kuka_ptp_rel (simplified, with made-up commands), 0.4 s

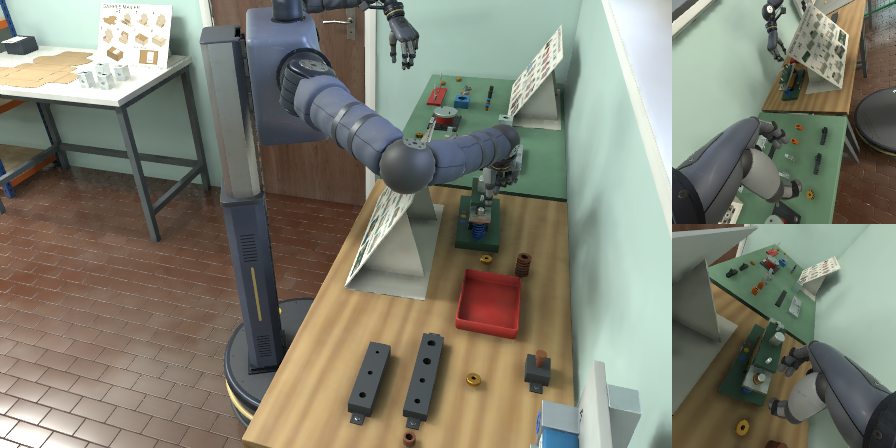R joints 74 67 -89 106 98 -45 -29, 495 -245 965, -1 1 -100, 51 86 1, 41, tips 15 19 124, 24 74 126, 6 74 125, -10 40 66, -21 39 60. L joints 103 90 -98 103 123 -75 -60, 417 399 1094, 0 0 -100, -33 94 0, 57, tips 15 -11 124, 24 -82 125, 6 -83 126, -10 -40 66, -21 -40 59. Torso joints 760. Base. Camera -6 -1329 1672, 9 82 -56, 99 -13 -4

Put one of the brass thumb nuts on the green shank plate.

R: PTP_REL {A1 -6.97, A2 4.33, A3 -3.45, A4 0.69, A5 -15.53, A6 11.87, A7 18.04}
R: GRIP(40.9)
L: PTP_REL {A1 0.02, A2 0.02, A3 0.01, A4 0.06, A5 -0.02, A6 0.00, A7 0.04}
L: GRIP(56.4)
